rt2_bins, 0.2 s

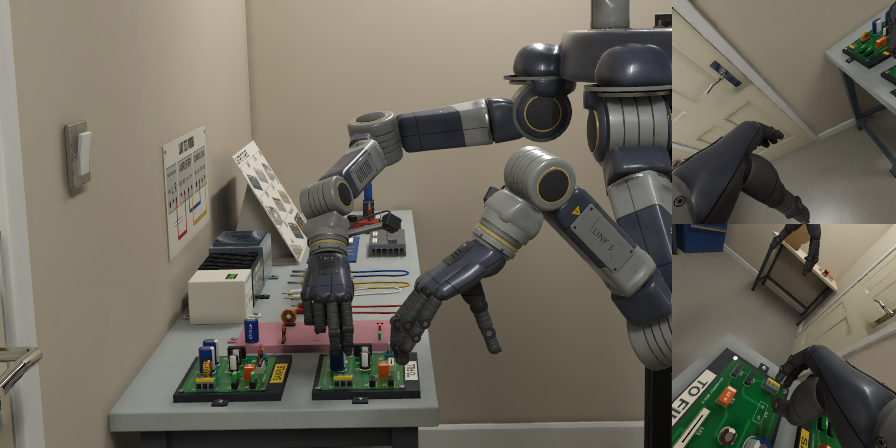R 491 97 875, -3 2 -100, 16 99 1, 20, tips 15 29 124, 24 64 125, 6 64 125, -10 40 64, -22 40 58. L 401 431 955, 0 0 -100, -100 0 0, 96, tips 15 12 123, 21 -106 124, 4 -106 125, -13 -107 122, -28 -104 102. Base. Camera 692 1740 1339, -12 -98 -17, -99 13 -3

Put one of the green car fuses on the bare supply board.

0 122 93 137 128 127 128 203 128 128 128 128 128 128 128 128 128 128 128 128 128 128 129 128 128 128 128 128 128 0 128 128 128 128 128 128 128 128 128 128 128 128 128 128 128 128 128 128
